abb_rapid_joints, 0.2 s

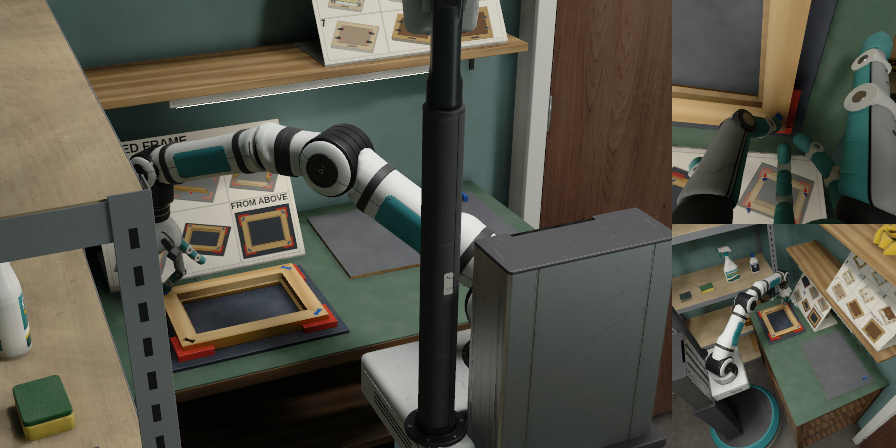R joints -40 53 55 1 68 -6, 616 465 48, 5 6 -100, 70 71 8, 23, tips 0 -19 145, 109 -35 132, 12 16 146, -12 17 146, -107 -35 135. Torso joints 600. Base. Camera -1056 694 976, 84 -31 -44, -35 -94 -2
MoveAbsJ [-39.7,53.3,54.5,0.6,67.6,-6.1], vmax, fine, tool0;
g_MoveTo 23.5;
Set_thumb [0.0,-18.9,145.3];
Set_index [109.4,-35.5,132.3];
Set_middle [11.9,16.0,146.4];
Set_ring [-11.7,16.6,146.2];
Set_little [-106.8,-35.0,134.6];
Set_torso [600.4];
Set_base [0.0,0.0,0.0];

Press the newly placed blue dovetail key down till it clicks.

MoveAbsJ [-39.7,54.3,54.4,0.6,66.9,-6.1], vmax, fine, tool0;
g_MoveTo 24.4;
Set_thumb [0.0,-21.3,146.3];
Set_index [113.0,-36.8,128.8];
Set_middle [12.5,16.8,146.4];
Set_ring [-12.2,16.9,146.2];
Set_little [-110.3,-36.2,131.2];
Set_base [-0.1,0.1,0.0];
